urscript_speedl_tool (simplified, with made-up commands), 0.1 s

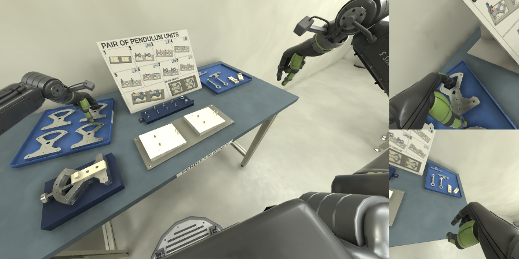R 321 225 458, 0 100 0, -7 0 100, 9, tips 15 30 125, 15 63 125, 6 43 74, -10 40 66, -22 39 59. L -464 388 458, -1 100 1, 34 1 -94, 81, tips 15 1 125, 23 -95 125, 6 -95 125, -10 -40 66, -21 -39 59. Base. Camera 407, 0 74 68, 100 0 0

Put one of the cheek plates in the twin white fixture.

right: speedl(in_tool([0.000, 0.000, 0.000, 0.00, 0.00, 0.00]), a=5)
right: rq_move(233)
right: set_thumb([0.000, 0.000, 0.000])
right: set_index([0.000, 0.000, 0.000])
right: set_middle([0.000, 0.000, 0.000])
right: set_ring([0.000, 0.000, 0.000])
right: set_little([0.000, 0.000, 0.000])
left: speedl(in_tool([0.000, 0.000, 0.014, 0.00, 0.00, 0.00]), a=5)
left: rq_move(39)
left: set_thumb([0.000, 0.000, 0.000])
left: set_index([0.000, 0.000, 0.000])
left: set_middle([0.000, 0.000, 0.000])
left: set_ring([0.000, 0.000, 0.000])
left: set_little([0.000, 0.000, 0.000])
set_base([0.000, 0.000, 0.00])
